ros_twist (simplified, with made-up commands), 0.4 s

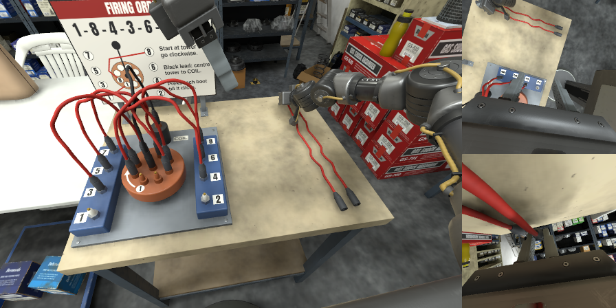R 817 -368 36, 82 -5 -56, 6 100 1, 18. L 434 -60 363, 3 -41 -91, -100 -5 0, 56. Base. Head -10 48. Camera 130 -15 512, 66 -12 -74, -18 -98 0

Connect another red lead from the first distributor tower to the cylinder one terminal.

right_twist: {linear: {x: -0.067, y: 0.014, z: 0.233}, angular: {x: 0.03, y: 0.11, z: -0.15}}
right_gripper: {position: 0.000}
left_twist: {linear: {x: 0.000, y: 0.000, z: 0.000}, angular: {x: 0.00, y: 0.00, z: 0.00}}
left_gripper: {position: 0.056}
cmd_vel: {linear: {x: 0.000, y: 0.000}, angular: {z: 0.000}}
head: {pan: 0.00, tilt: 0.00}
